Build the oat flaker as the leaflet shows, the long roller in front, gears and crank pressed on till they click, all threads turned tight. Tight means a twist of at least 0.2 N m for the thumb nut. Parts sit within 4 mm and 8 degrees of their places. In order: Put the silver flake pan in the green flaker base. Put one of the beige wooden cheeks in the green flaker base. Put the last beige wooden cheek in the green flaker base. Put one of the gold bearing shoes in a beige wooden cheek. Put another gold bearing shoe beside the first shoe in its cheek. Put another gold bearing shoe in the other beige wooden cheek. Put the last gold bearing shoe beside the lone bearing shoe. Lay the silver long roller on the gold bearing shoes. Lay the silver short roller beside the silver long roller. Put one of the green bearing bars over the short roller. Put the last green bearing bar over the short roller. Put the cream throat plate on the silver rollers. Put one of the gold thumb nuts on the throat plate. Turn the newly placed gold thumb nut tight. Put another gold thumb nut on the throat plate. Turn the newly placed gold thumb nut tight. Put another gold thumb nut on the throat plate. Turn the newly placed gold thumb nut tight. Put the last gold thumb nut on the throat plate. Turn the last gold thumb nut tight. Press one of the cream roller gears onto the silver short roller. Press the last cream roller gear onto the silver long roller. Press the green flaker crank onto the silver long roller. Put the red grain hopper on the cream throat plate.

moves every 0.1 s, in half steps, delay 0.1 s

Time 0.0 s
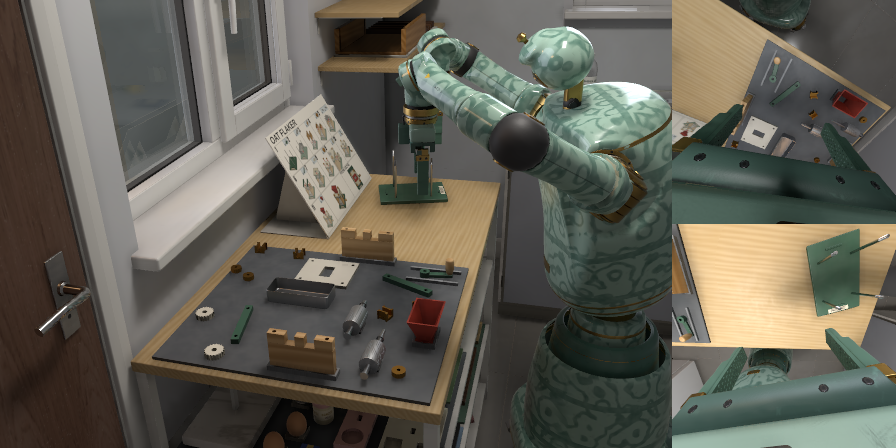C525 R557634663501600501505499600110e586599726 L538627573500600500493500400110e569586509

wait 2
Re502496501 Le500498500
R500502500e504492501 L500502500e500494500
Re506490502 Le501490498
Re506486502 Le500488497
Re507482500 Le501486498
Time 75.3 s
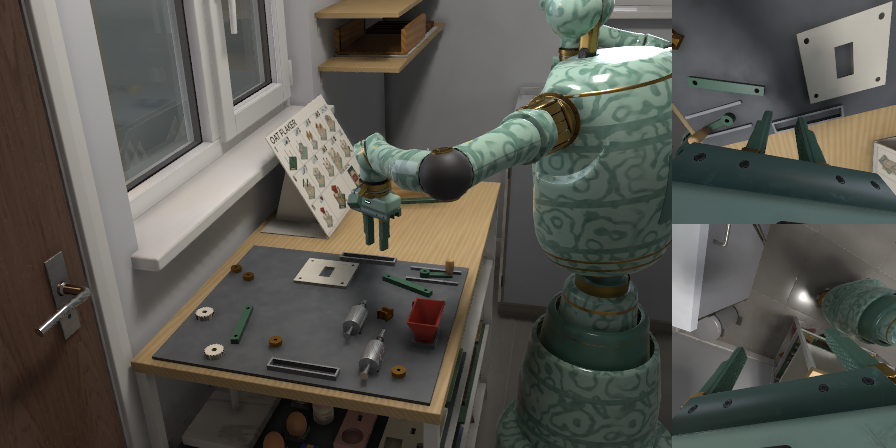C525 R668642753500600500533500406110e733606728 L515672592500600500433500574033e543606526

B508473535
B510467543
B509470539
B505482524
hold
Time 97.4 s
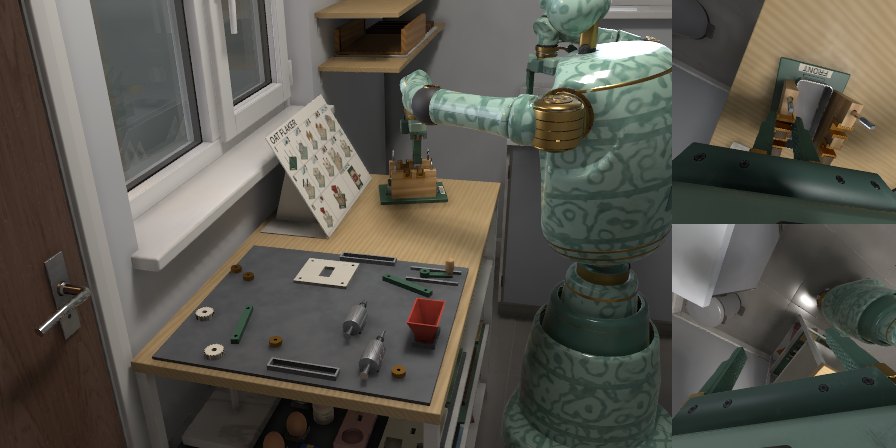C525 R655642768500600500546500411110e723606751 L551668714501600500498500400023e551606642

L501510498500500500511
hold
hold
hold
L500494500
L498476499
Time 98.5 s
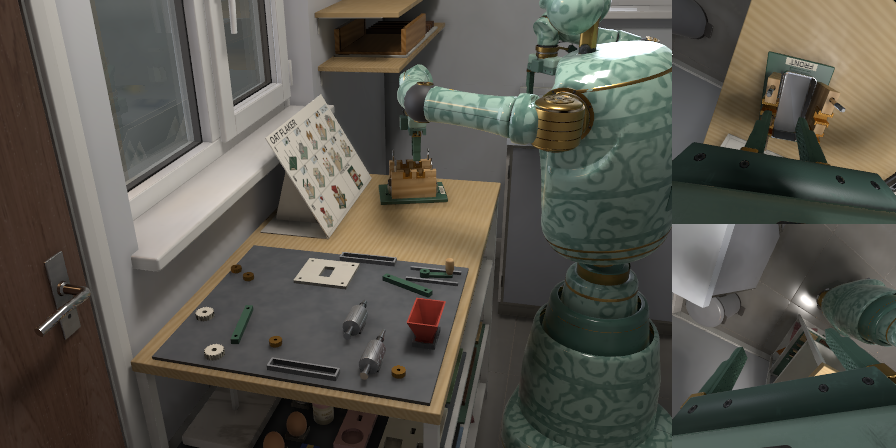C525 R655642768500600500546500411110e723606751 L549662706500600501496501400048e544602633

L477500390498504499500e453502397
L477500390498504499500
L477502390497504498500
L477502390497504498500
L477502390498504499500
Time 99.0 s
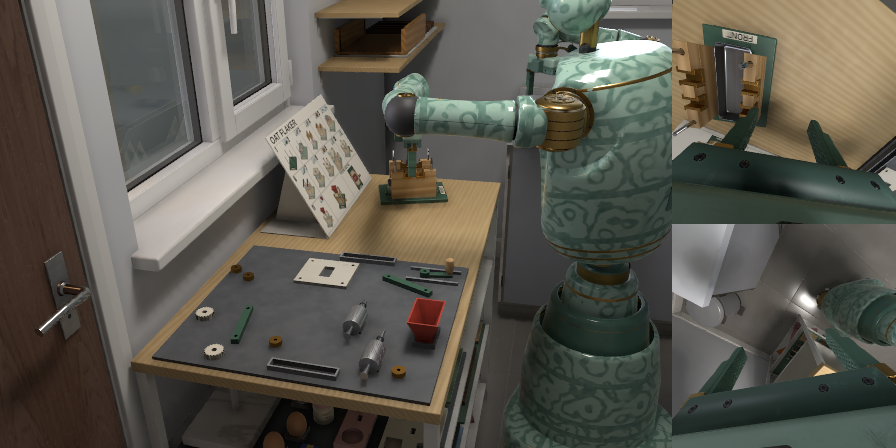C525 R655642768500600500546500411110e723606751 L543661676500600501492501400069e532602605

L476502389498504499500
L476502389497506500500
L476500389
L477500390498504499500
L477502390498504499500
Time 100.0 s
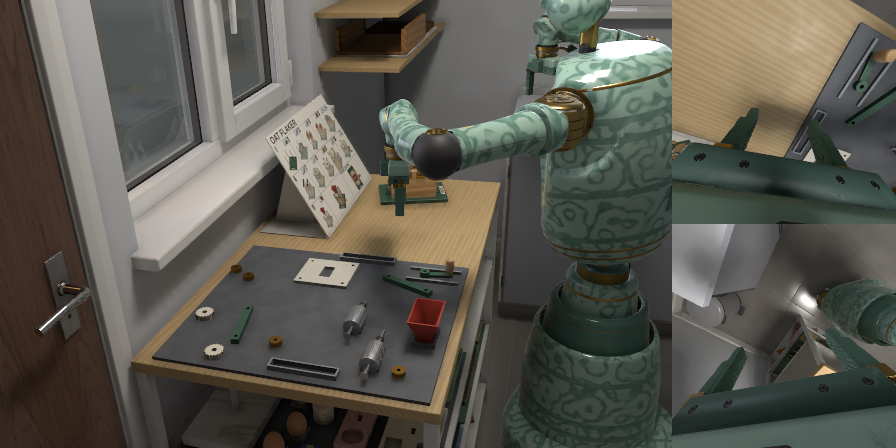C525 R655642768500600500546500411110e723606751 L530662614500600501484502401069e547604541

L476500389
L477500388498504499500
L477502390498504499500
L476502389497504500500
L476500389497504500500
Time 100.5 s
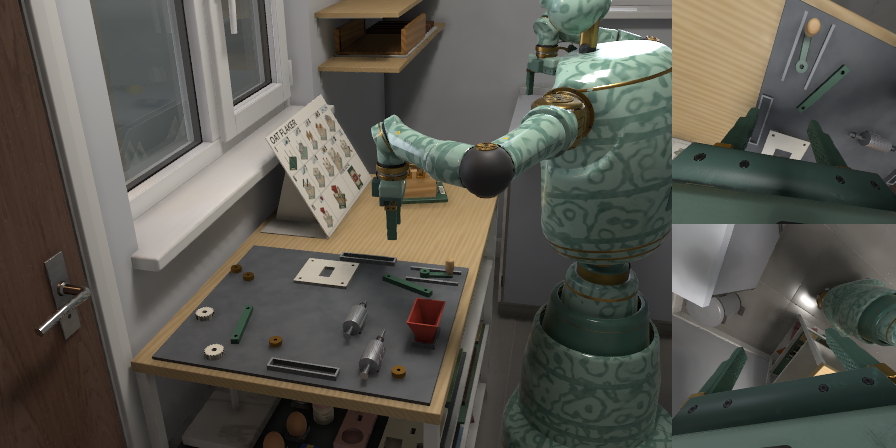C525 R655642768500600500546500411110e723606751 L524662587500600501480501402069e562605526

L477500390500504500500
L478502393500504500500e552508471
L477502390497504500500
L476500389497504500500
L476500389499504502500
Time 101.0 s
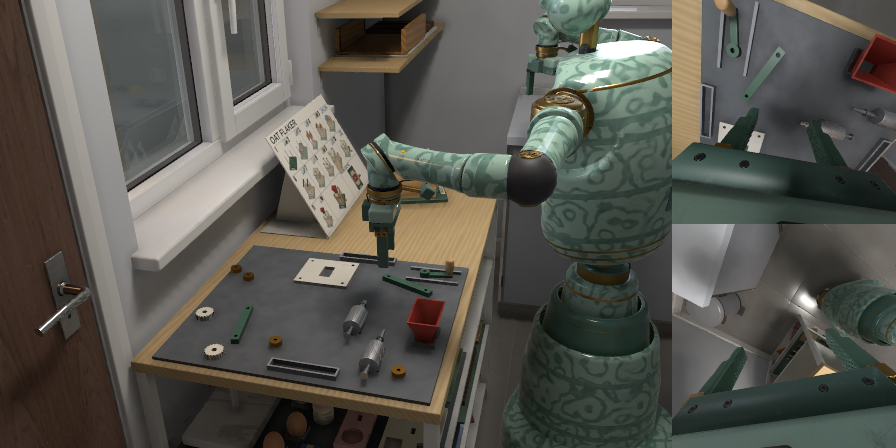C525 R655642768500600500546500411110e723606751 L517663557500600501476501403069e577606517

L476500392499504502500e522508491
L476500392497504500500e514512495
L476502392497504500500e500508500
L476504392497504500500e493504502
L477508395499504502500e486504505
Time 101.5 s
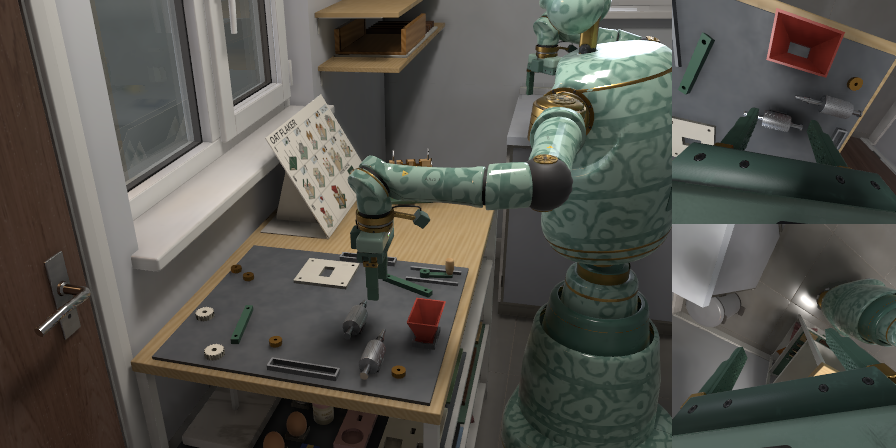C525 R655642768500600500546500411110e723606751 L511663527501600501472501404069e582607515

L478520403499504502500e477506508
L481536418497504500500
L487546450
L494546481
L498528496
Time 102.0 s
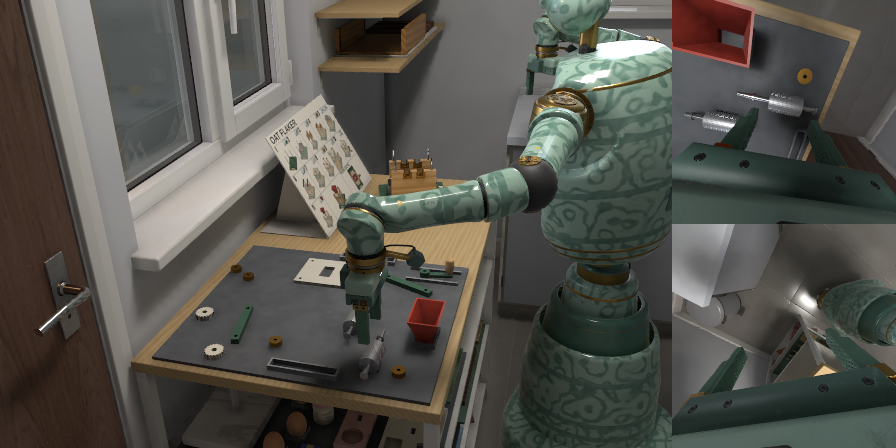C525 R655642768500600500546500411110e723606751 L506671504501600501469501405069e576608517

hold
L500500500499500502500
hold
L500502500
L503516502
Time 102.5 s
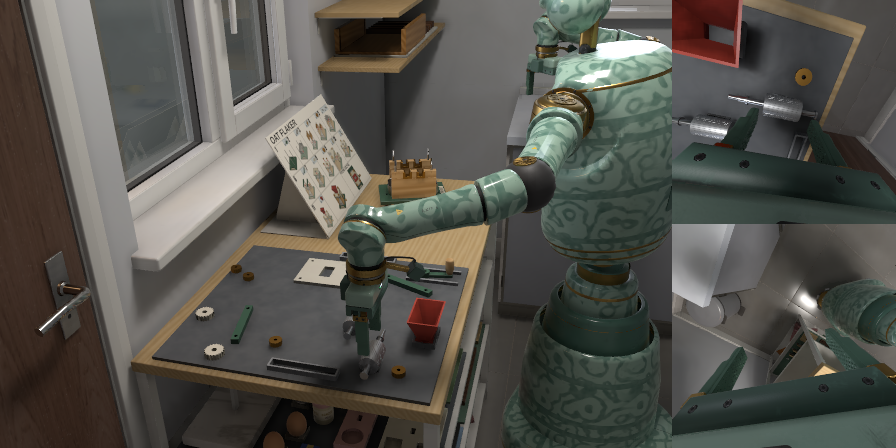C525 R655642768500600500546500411110e723606751 L506675504500600500469500405069e576608518

L506530505
L505530504
L502524501
L500514500
hold
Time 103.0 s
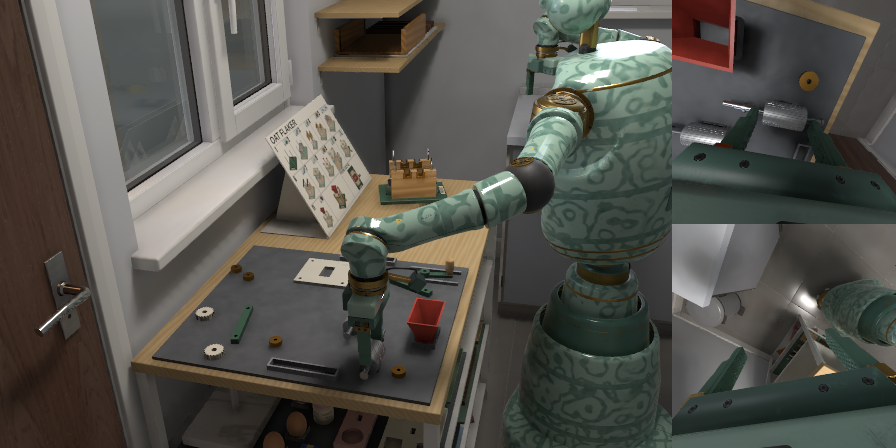C525 R655642768500600500546500411110e723606751 L507682505500600500469500405069e575609518

hold
L500498500499500502460
L501498498499500502460
L501500498500500500460
L501500498500500500490
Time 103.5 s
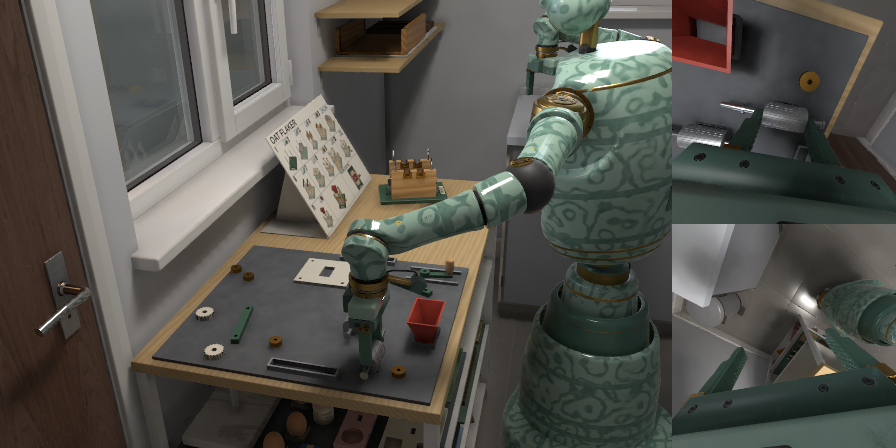C525 R655642768500600500546500411110e723606751 L507682505499600500469499405058e576609518

L500494500500500500490
L502474501500500500490
L503450510
L508442539500498500500e520502490
L514444568500496500500
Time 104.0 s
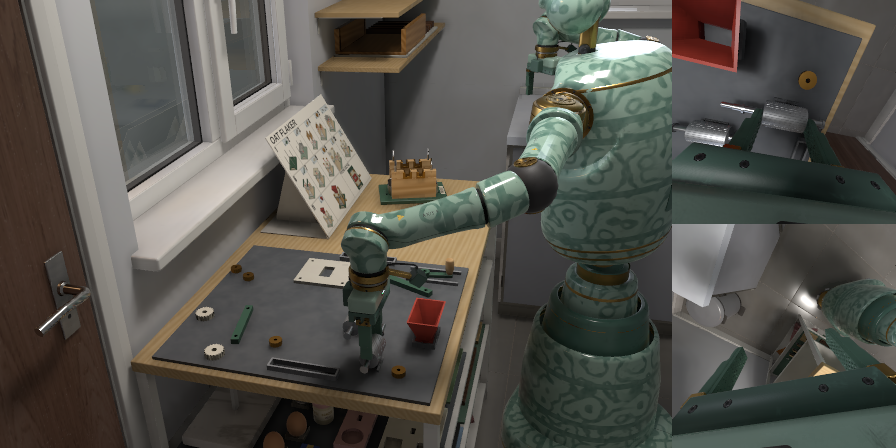C525 R655642768500600500546500411110e723606751 L507677505500600500469499405058e578608517

L520456590500496500500
L523474602503496500500
L524482608503496500500
L524486611501496498500e500496500
L526486612501496498500e486500505
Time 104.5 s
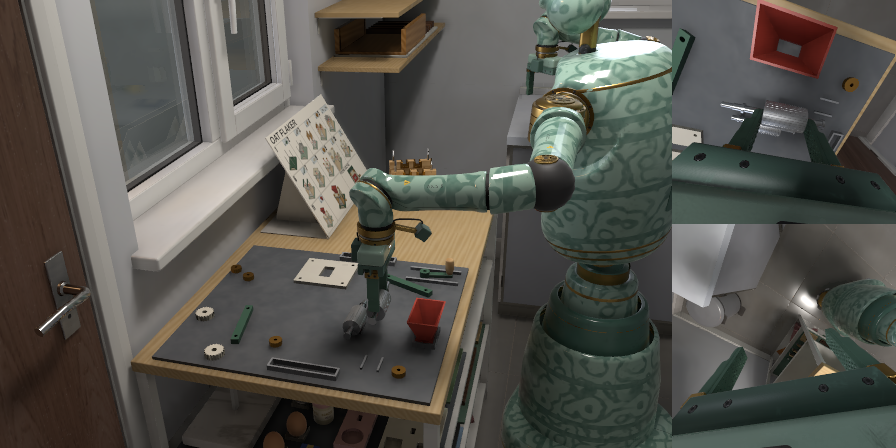C525 R655642768500600500546500411110e723606751 L512667529499600499472499404058e583607515

L525486609503496500500e482496507
L526486612503494500500e476494509
L525488609
L524486611501496498500
L525486609501496498500
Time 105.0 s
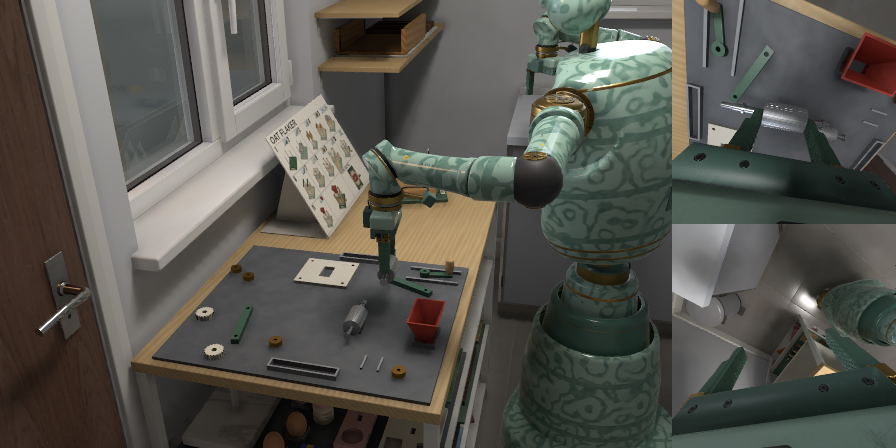C525 R655642768500600500546500411110e723606751 L519664559499600499477499403058e577606517

L527486610502496501500
L525486609502496501500
L527486608501496498500
L525486609501496498500
L525486606501496498500
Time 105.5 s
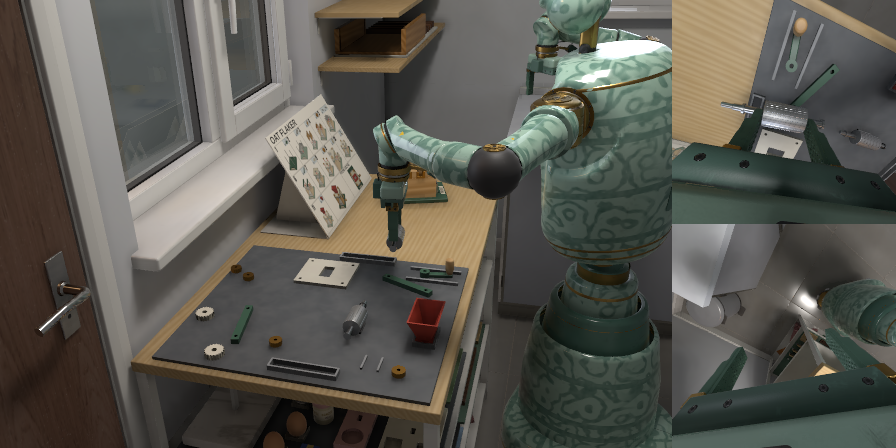C525 R655642768500600500546500411110e723606751 L525662589500600499481499402058e561605526

L525486606500496500500
L525486609502496501500e433490579
L525486606502496501500
L525486606502494501500
L525486606
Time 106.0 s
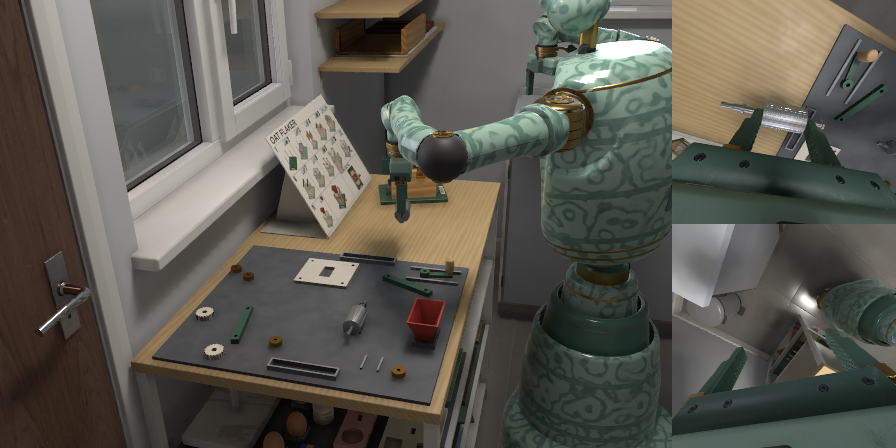C525 R655642768500600500546500411110e723606751 L533659621499600499486499401058e539603553

L525484606501496498500
L525484606501496498500
L524486608502496501500
L525486606502496501500
L525486606502496501500
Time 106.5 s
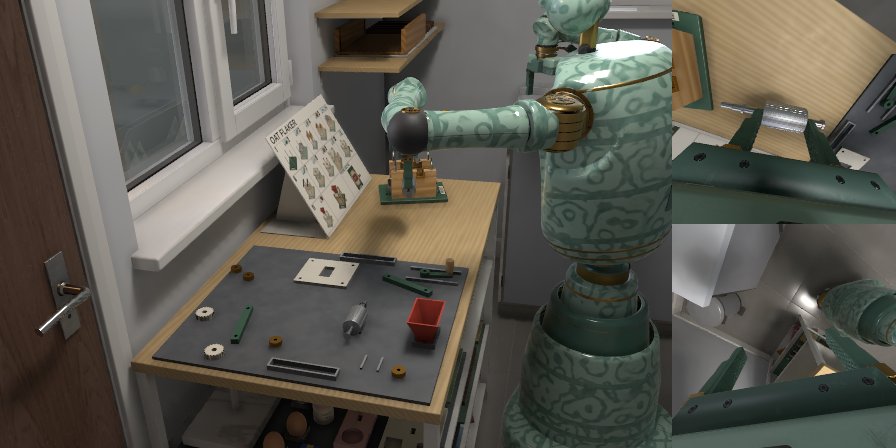C525 R655642768500600500546500411110e723606751 L539656651500600499490499401058e531599583

L525486606502494501500
L523486605
L522484607503496500500
L522484607503496500500
L523486605502496501500
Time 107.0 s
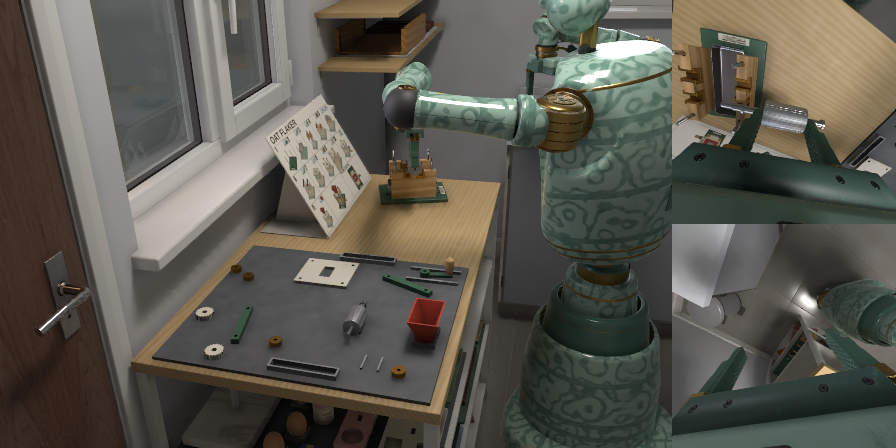C525 R655642768500600500546500411110e723606751 L545653678500600499494499400058e533596607

L523492602502496501500e541508599
L521502596503496502500e544514588
L513518560
L505528524502498501500
L498520503
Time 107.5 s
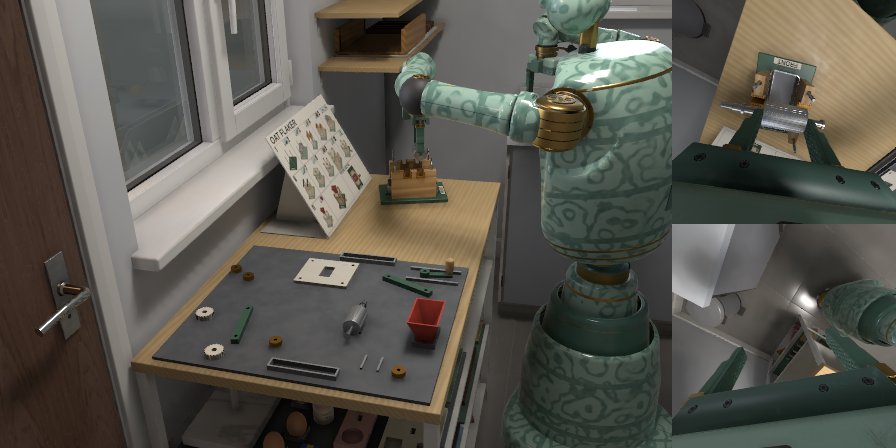C525 R655643768500600500546500411110e723606751 L551654703500600500498500400058e543598631

hold
L498496499
hold
hold
L498500499
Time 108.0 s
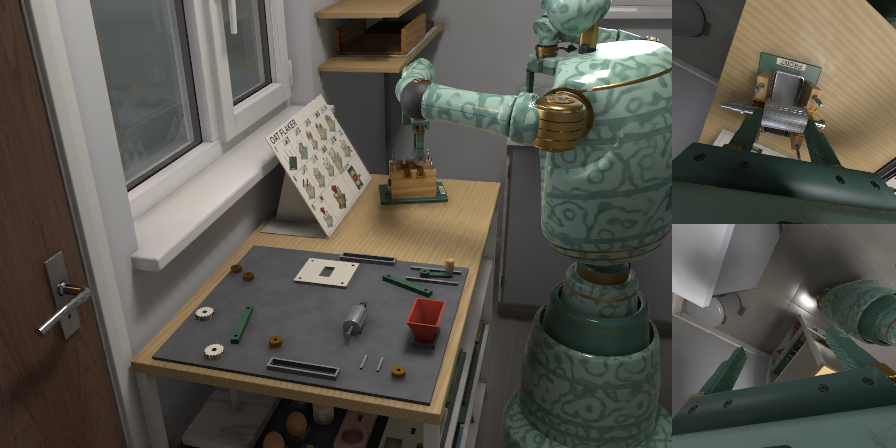C525 R655642768500600500546500411110e723606751 L551657704500600500498500400058e544600632

L500504497
L501508498
L501506498
L501506498
L501506498
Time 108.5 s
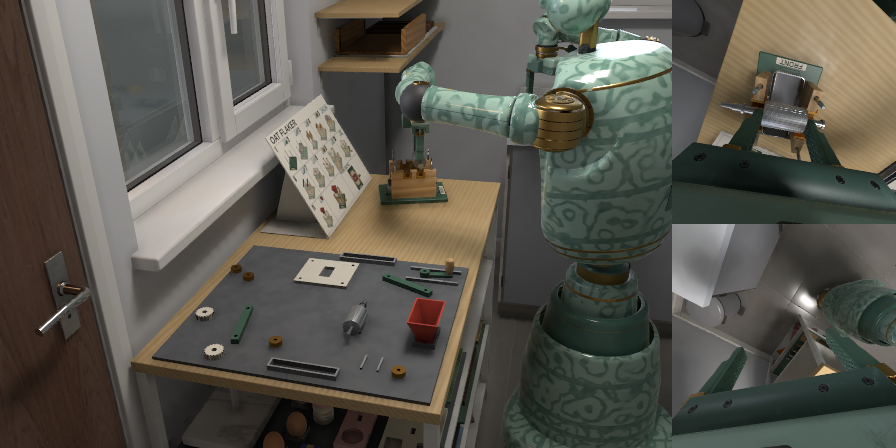C525 R655642768500600500546500411110e723606751 L551660703500600500498500400058e544601632

L501508498501500498500
L501508498
L501506498
L500506500
L500506500
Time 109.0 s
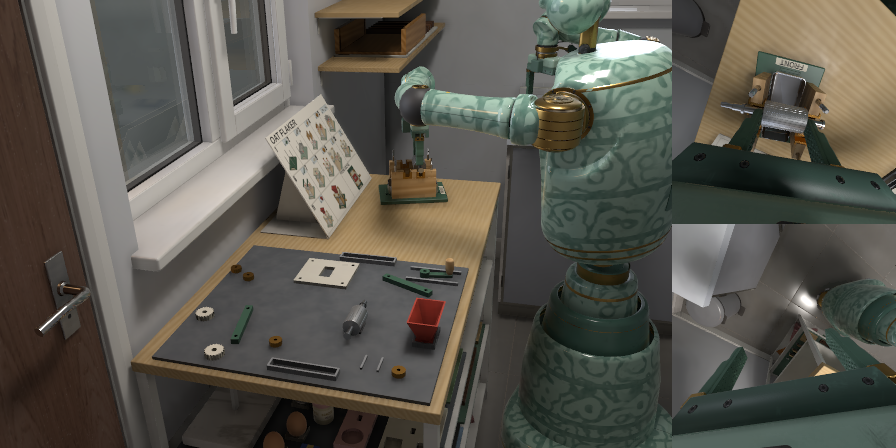C525 R655642768500600500546500411110e723606751 L551663703500600500498500400058e543603631

L501508498
L501508498
L501506498
hold
hold
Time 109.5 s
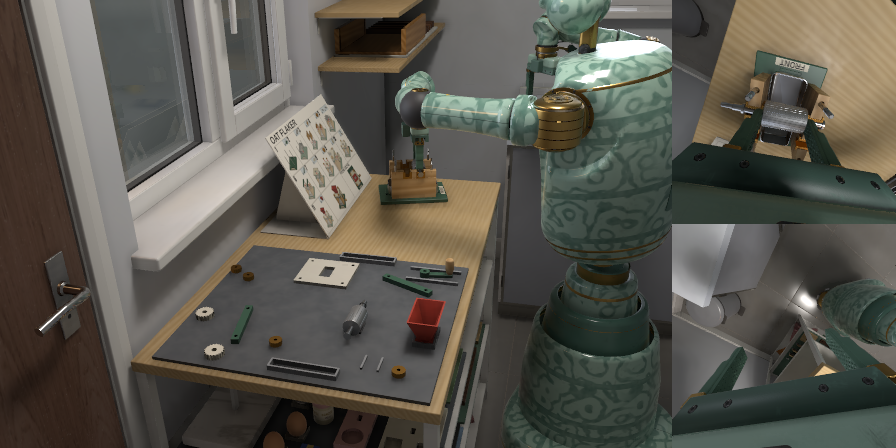C525 R655642768500600500546500411110e723606751 L551666703500600500498500400058e543605632

hold
L501498498500500500511
hold
hold
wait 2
L500484497
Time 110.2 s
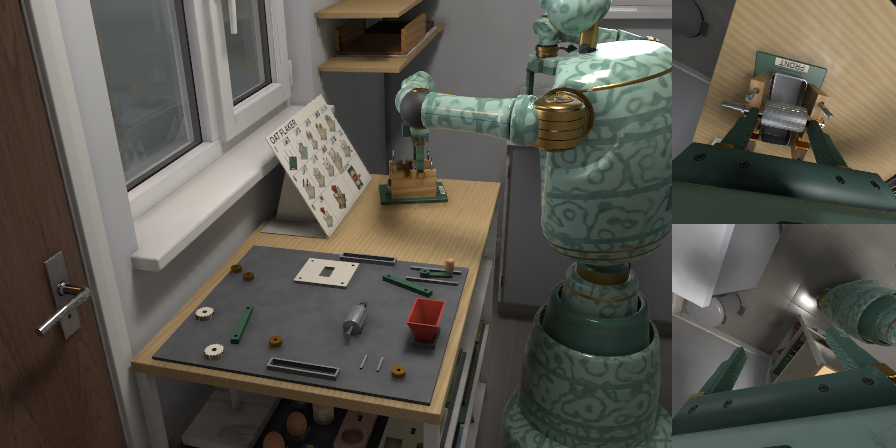C525 R655642768500600500546500411110e723606751 L551666703500600500498500400069e543605632

L498464493
L491464466500502500500
L480476430500504500500
L471488408500504500500
L470498400498504499500
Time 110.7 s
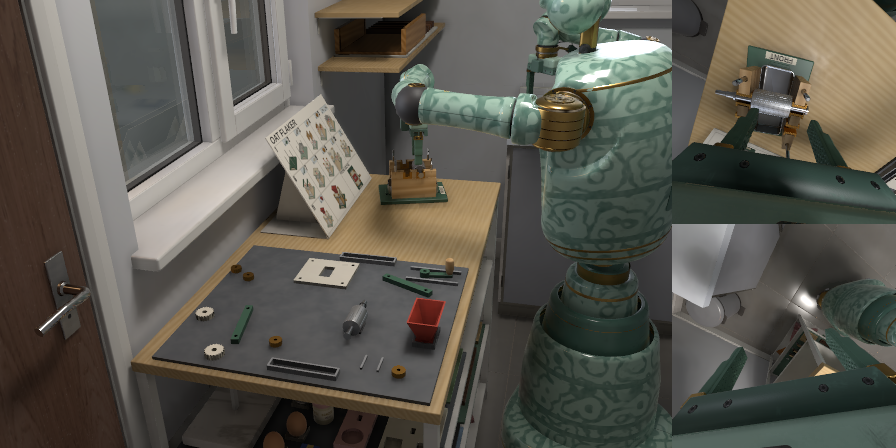C525 R655642768500600500546500411110e723606751 L548659693500600501496501400069e537600619

L471504396498506499500
L469506394498506499500
L468506393498506499500e483512397
L469506394e490514397
L469506394497504500500
